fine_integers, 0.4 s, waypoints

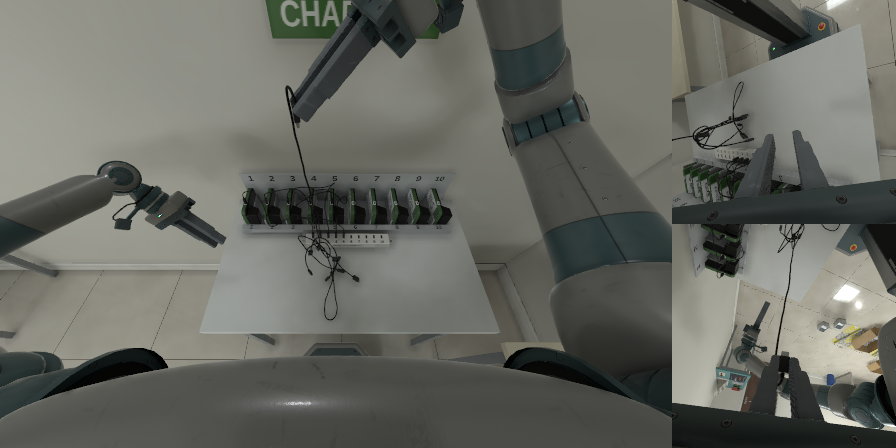R 438 47 637, -18 68 -71, -97 -26 0, 15. L 457 352 222, -16 -55 -82, 0 83 -55, 27. Base. Head 0 56. Camera 127 3 804, 56 0 -83, 0 -100 0
43773,4728,63653,-20107,15483,8318,1476,45706,35227,22204,-624,-28611,8634,2678,0,0,0,-16,9767

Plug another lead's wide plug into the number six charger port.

43735,4663,63994,-20078,15472,8355,0,45715,35183,22224,-625,-28613,8625,2678,-2,-4,1,-12,9759
